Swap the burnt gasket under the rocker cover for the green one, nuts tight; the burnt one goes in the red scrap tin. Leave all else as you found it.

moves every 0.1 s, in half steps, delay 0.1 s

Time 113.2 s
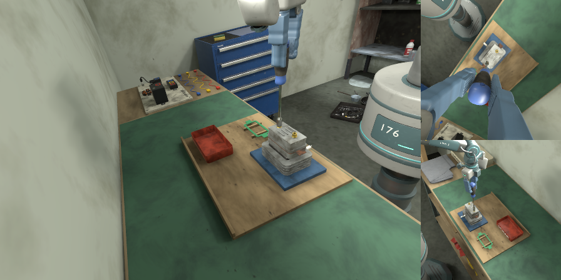C535 R536542373498600502446500416031e623442392

R521500502499382498500
R520498504499382498500
R517498507501384498500
R516498510501384498500
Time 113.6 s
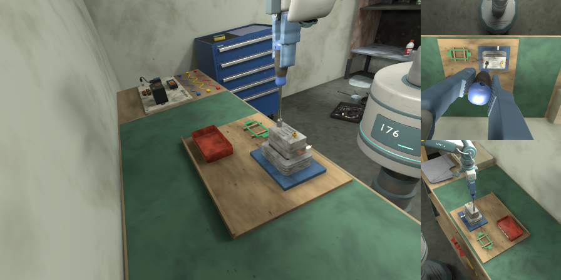C535 R539543374498600500520500402031e626441393

R512498513501382498500
R511498516499382498500
R507498517499382498500
R503498518500380500500
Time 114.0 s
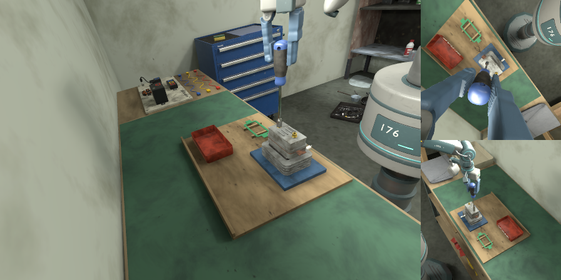C535 R541543378499600498593500463031e627441394

R501498516500380500500
R496498516500382500500
R491498513500382500500
R488498510500382500500
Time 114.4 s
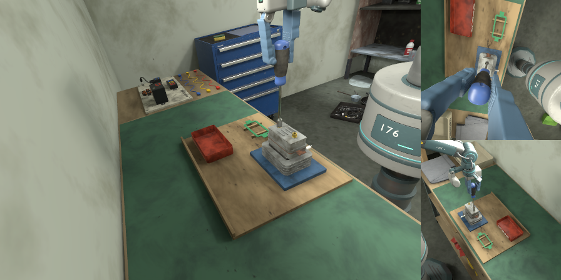C535 R539543381501600498587500549031e625441395

R488498508500382500500
R487498504500382500500
R487498500498390501500
R493498498500430500500
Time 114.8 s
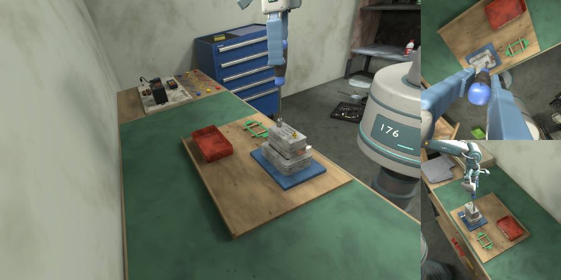C535 R536543382503600499520500598031e621443395

hold
R504498499499496502500
hold
R502498499
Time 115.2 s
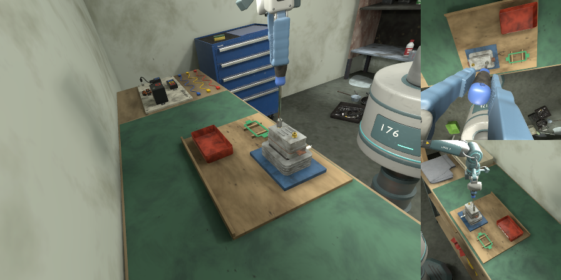C535 R536543382502600500509500600031e621443394

hold
hold
R502498499499500502512
hold
